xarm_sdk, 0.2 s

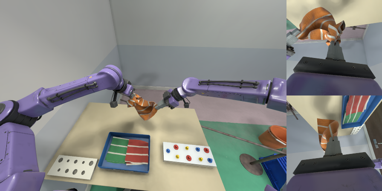R 497 -62 1093, 1 66 -75, -100 -1 -2, 2. L 524 95 1152, 43 -25 -87, 45 89 -3, 3. Base. Head 3 44. Camera 132 5 1535, 72 4 -70, 5 -100 0
right.set_servo_cartesian([496.7, -61.8, 1093.4, -178.6, 41.3, -88.5])
right.set_gripper_position(17)
left.set_servo_cartesian([523.6, 95.2, 1151.5, -178.0, 29.9, 154.4])
left.set_gripper_position(28)
base.move(0.0, 0.0, 0.0)
head.move(3.1, 44.0)

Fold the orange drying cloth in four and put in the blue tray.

right.set_servo_cartesian([499.8, -71.0, 1114.5, -179.2, 31.3, -86.3])
right.set_gripper_position(0)
left.set_servo_cartesian([519.3, 97.0, 1133.8, -177.7, 35.3, 148.6])
left.set_gripper_position(8)
